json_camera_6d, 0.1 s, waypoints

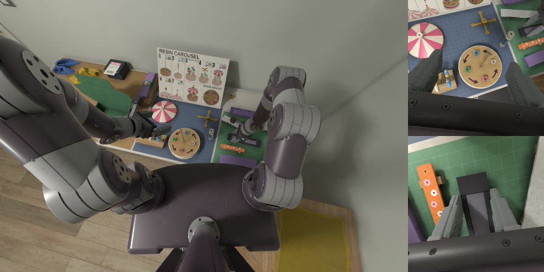R 179 6 939, -31 31 90, 27 -88 40, 42. L -182 -58 650, 41 -19 89, 78 58 -23, 94. Base. Camera 889, 0 -42 -91
{"right": {"position": [0.179, 0.006, 0.939], "rotation": [-0.910, -0.369, -0.188, 0.274, -0.877, 0.396], "gripper": 0.042}, "left": {"position": [-0.182, -0.058, 0.650], "rotation": [0.479, -0.789, -0.385, 0.777, 0.585, -0.233], "gripper": 0.094}, "base": [0.000, 0.000, 0.000]}

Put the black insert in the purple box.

{"right": {"position": [0.191, -0.056, 0.920], "rotation": [-0.911, -0.368, -0.188, 0.273, -0.877, 0.395], "gripper": 0.040}, "left": {"position": [-0.182, -0.058, 0.650], "rotation": [0.478, -0.789, -0.386, 0.777, 0.585, -0.232], "gripper": 0.094}, "base": [0.000, 0.000, 0.001]}
